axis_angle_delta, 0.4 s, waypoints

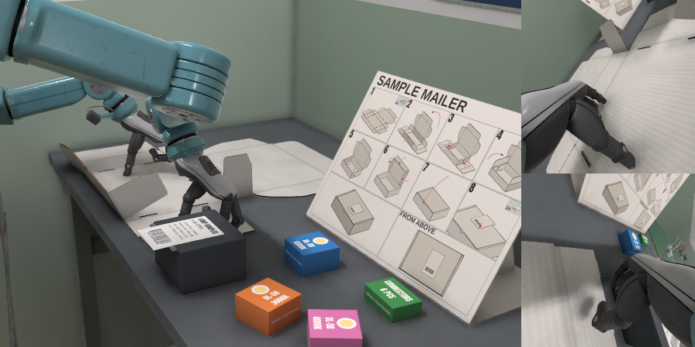R 445 -193 15, -23 1 -97, 42 -90 -11, 25, tips 16 19 107, 16 74 108, 6 44 75. L 527 136 12, 1 -1 -100, -79 61 -2, 73, tips 15 15 122, 15 -104 124, 6 -43 75. Base. Camera -133 -1095 533, 57 74 -36, 79 -61 0

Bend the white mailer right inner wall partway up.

right position: 0.3 0.1 -1.4; rotation: -0.21 0.98 -0.01 0.2; gripper: 2.5; thumb: 0.0 0.0 0.0; index: 0.0 0.0 -0.1; middle: 0.0 0.0 0.0
left position: -0.4 0.3 -2.1; rotation: 0.37 0.91 -0.17 0.9; gripper: 5.8; thumb: 0.2 -2.6 0.5; index: 0.1 1.4 0.4; middle: 0.0 0.0 0.0
base: 0.0 0.0 0.0
